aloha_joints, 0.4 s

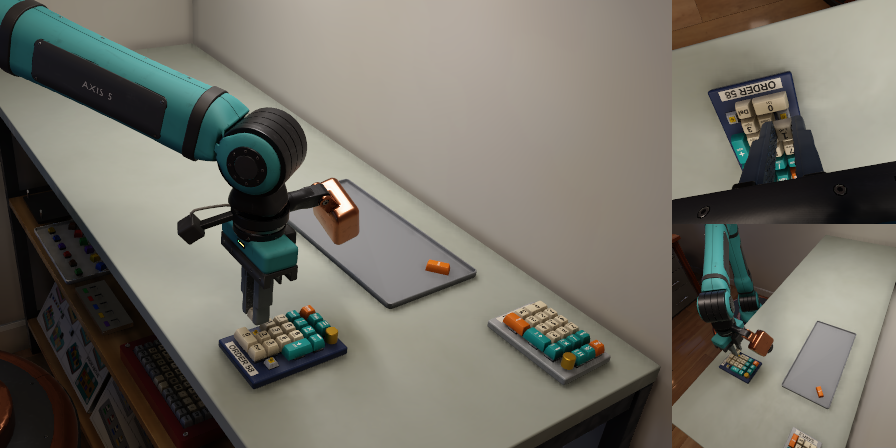R joints 48 2 102 0 76 -53, 470 -448 60, 0 0 -100, -9 100 0, 17. Camera 138 -1164 658, 45 73 -51, 87 -48 8
[0.831, 0.029, 1.784, 0.001, 1.332, -0.924, 0.15]

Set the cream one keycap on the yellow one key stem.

[0.832, 0.034, 1.809, 0.001, 1.301, -0.925, 0.00]
